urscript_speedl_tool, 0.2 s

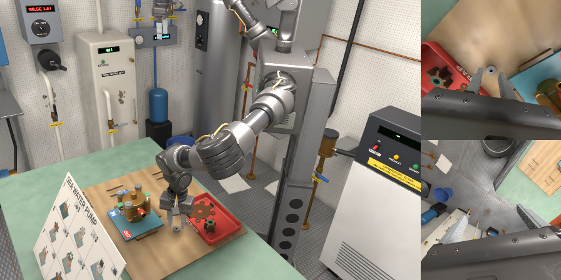R -197 366 1560, 0 100 0, -9 0 -100, 110. L -63 855 857, 0 100 0, -98 0 21, 35. Base. Camera 909, 3 51 86, 100 -7 0

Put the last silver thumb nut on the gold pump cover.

speedl(in_tool([0.000, 0.000, 0.000, 0.00, 0.00, 0.00]), a=5) # right
rq_move(0) # right
speedl(in_tool([-0.003, 0.003, 0.065, 0.00, 0.00, 0.00]), a=5) # left
rq_move(175) # left
set_base([0.000, 0.000, 0.00])
